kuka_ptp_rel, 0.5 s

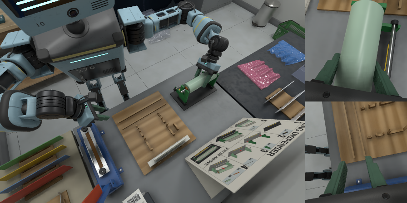R joints 125 31 -83 108 -66 71 -26, 428 -6 214, -10 49 -86, 98 21 1, 36. L joints 117 107 -90 109 -63 69 -85, 374 512 119, 36 -43 -83, -93 -21 -30, 58. Torso joints 414. Base. Camera 736 94 758, -46 18 -87, 35 94 0

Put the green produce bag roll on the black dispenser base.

R: PTP_REL {A1 -0.01, A2 -0.03, A3 -0.01, A4 -0.06, A5 0.00, A6 0.01, A7 -0.03}
L: PTP_REL {A1 -1.15, A2 -1.35, A3 -0.97, A4 -1.45, A5 0.12, A6 -0.11, A7 -0.25}
L: GRIP(47.8)
